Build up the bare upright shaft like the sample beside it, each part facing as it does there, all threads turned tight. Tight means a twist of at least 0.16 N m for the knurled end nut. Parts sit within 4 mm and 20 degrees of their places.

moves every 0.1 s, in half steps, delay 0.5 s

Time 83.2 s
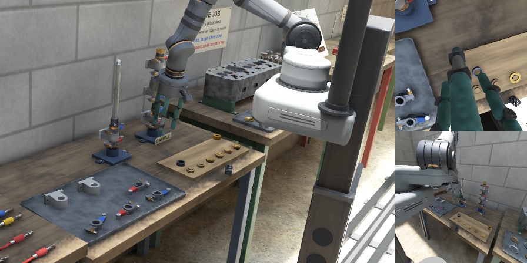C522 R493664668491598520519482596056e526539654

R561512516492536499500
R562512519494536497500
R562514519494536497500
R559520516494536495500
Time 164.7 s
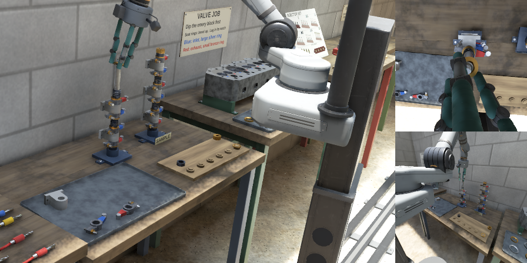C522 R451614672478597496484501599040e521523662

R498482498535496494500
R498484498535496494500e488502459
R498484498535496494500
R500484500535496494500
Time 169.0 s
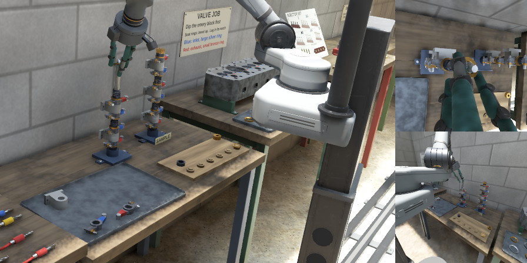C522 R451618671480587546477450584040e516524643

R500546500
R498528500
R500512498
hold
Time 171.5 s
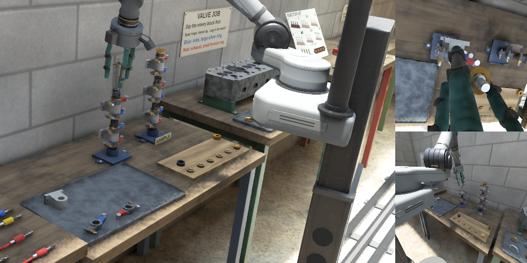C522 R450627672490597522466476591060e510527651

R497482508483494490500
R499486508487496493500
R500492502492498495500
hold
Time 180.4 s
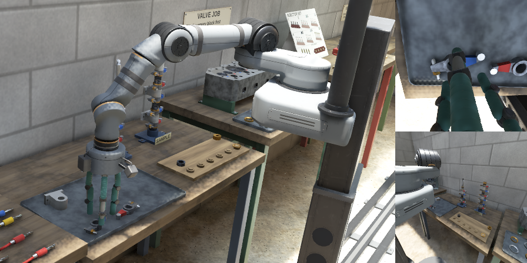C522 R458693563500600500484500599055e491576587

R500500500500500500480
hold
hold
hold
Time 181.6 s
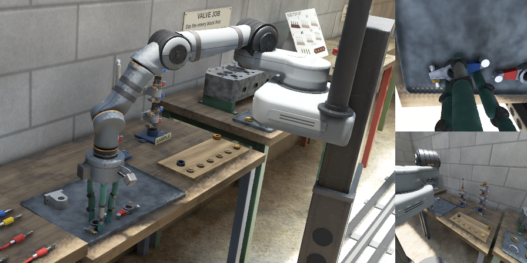C522 R458696563500600500484500599038e491579586

R496430574
R498430582500504498500
R499428584500506498500
R497428584
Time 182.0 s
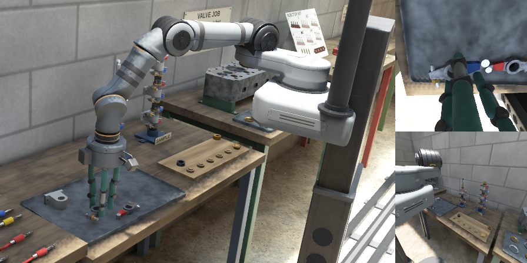C522 R458682568500600500484500599038e493566591

R497428584502504498500
R497430586502504500500
R497430586500504500500
R497428586500504498500
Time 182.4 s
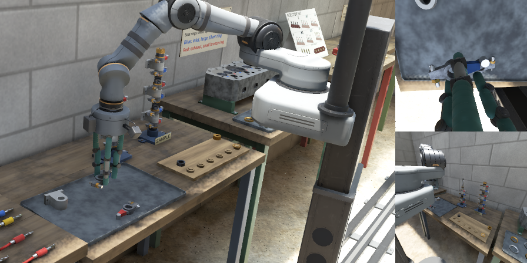C522 R457669582500600500487500599038e494555602

R497428584502504498500
R497428584502504500500
R497428584502504500500
R497428586500506498500
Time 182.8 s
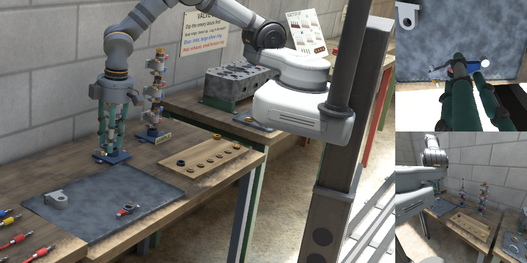C522 R457651603499600499490500600038e500539620

R497430584
R497430584502504500500
R497428584502504500500
R497428584500504500500
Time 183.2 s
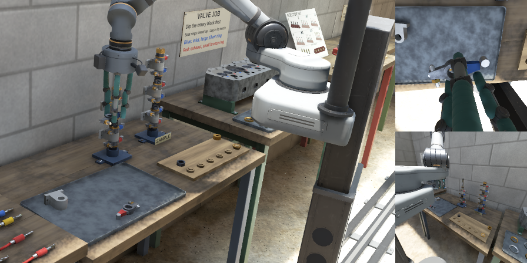C522 R456637619499600500493500600038e504531629

R497430584500504500500
R497430584502504500500
R495430584502504498500
R491438588502504500500
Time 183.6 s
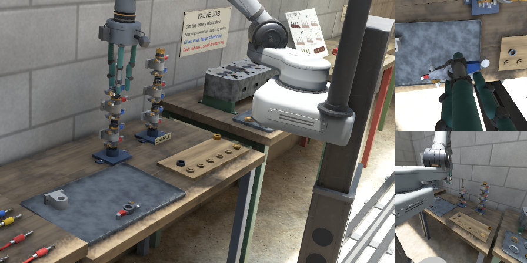C522 R456619640500600500497500600038e510522642

R485452591502504500500
R482470579502504500500
R484484559
R489494531
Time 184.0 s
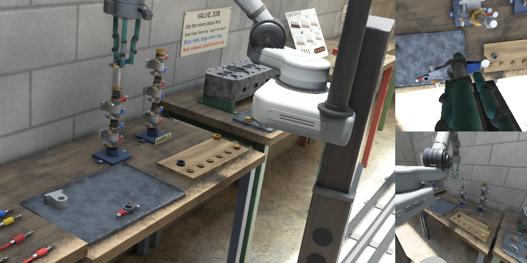C522 R455604659500600500500500600038e513520651

hold
R500498500
hold
R502504500
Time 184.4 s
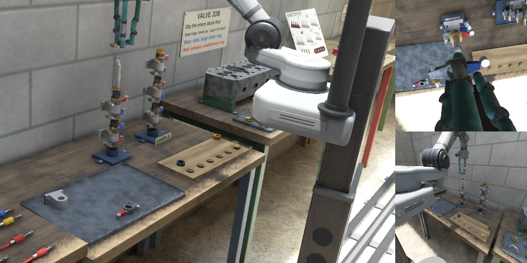C522 R452596674500600500502500600038e510523657

R502524500498500502500
R506544499e515506512
R506552497498498502500
R504550498
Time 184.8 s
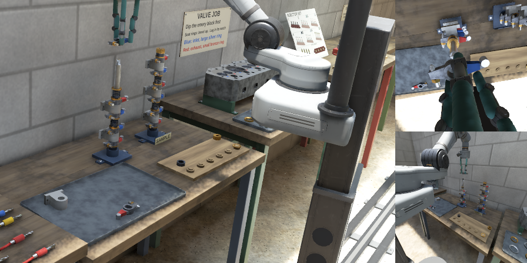C522 R451596677500600500502500600038e507525658

R500542498500500502500
R500532498
R500524500
R500522502
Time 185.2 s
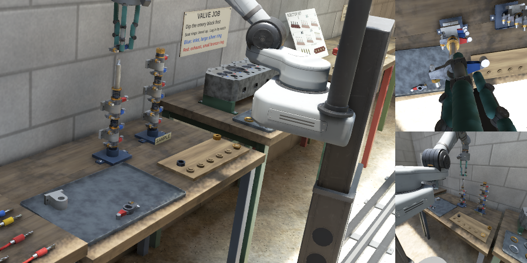C522 R452603677499600500502500600038e509526659

R500536500
R500552500
R500566500
R500572500
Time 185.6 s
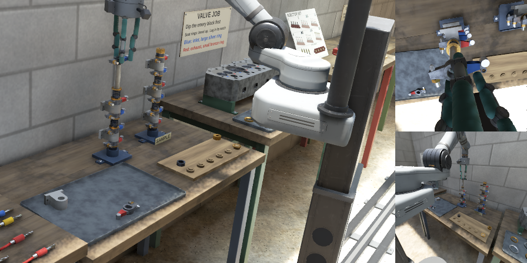C522 R452611676498600500501500600038e510527660

R500556500
R500534500
R502514500
hold
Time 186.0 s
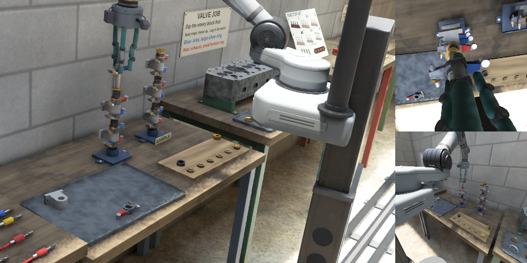C522 R452621677499600500502500600038e508530661

hold
R500498500500500500513
hold
hold
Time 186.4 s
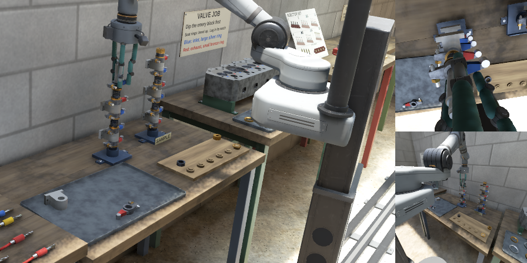C522 R453632677498600500502500600038e506535663

hold
hold
hold
R504478500
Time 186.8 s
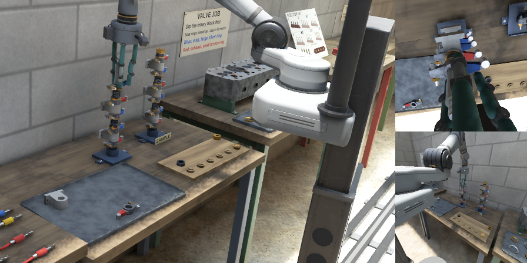C522 R453632677498600500502501600043e506535663

R512456505
R536456518
R558468526498502500505
R556482506496508500500
R543496476494514499500
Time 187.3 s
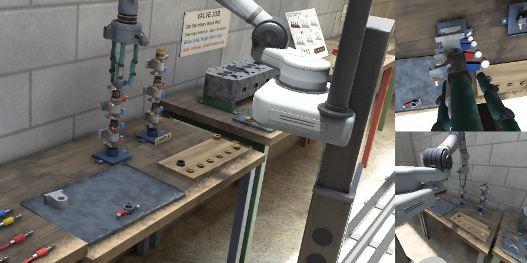C522 R453632677498600500502501600051e506535663

R526508438494522501500
R515514413492528501500
R510518401490532499500e510492465
R505522398490534499500
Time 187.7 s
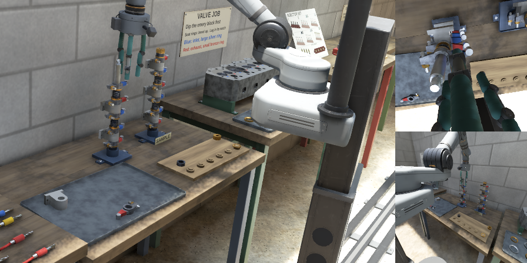C522 R461623680497600499503501600054e516526665

R499526397492534501500
R493528395494532501500
R487530396494532499500
R482534400494532497500
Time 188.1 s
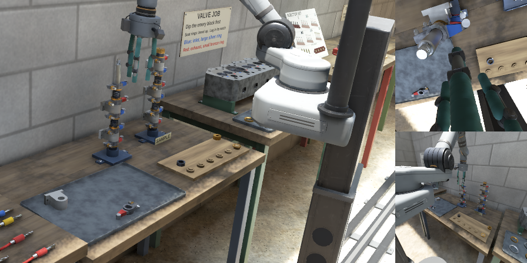C522 R467625666496600494521506598057e520522658

R476538403496532498500
R470540404498532500500
R463540408500530500500
R459542411502530500500
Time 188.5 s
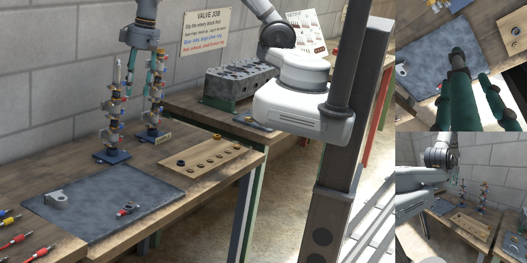C522 R466630646494599491542510590056e519522651

R455544415504530500500e457544431
R450546416504528500500e457550431
R448548420504526500500e453556431
R443550426506524501500e451560429
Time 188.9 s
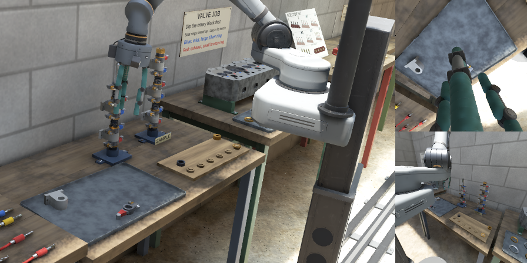C522 R460639622493599491565511575057e508528634

R441550430508524503500e455564427
R439552431508524503500e455576427
R438558437508524503500
R441566446508524503500
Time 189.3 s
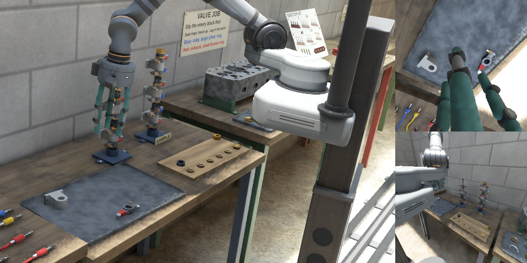C522 R452648605493600495578509562056e500536623

R452580463506522505500
R466590478504520504500
R481580494502516504500
R488560501501510506500
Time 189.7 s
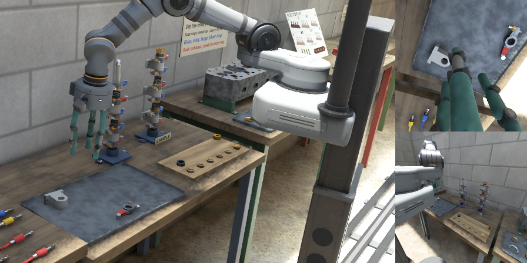C522 R439659589493600502588505547057e489551606

R493532505
R498510504500502502500
hold
hold
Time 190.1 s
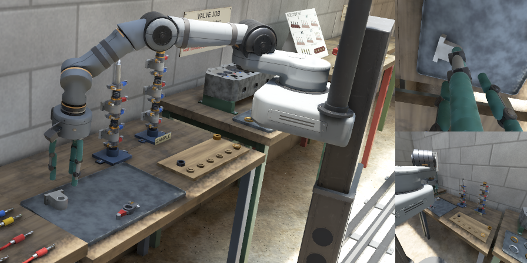C522 R430676580493599508595504531057e481572594

R500514502
R499528506
R500536504
R500534502
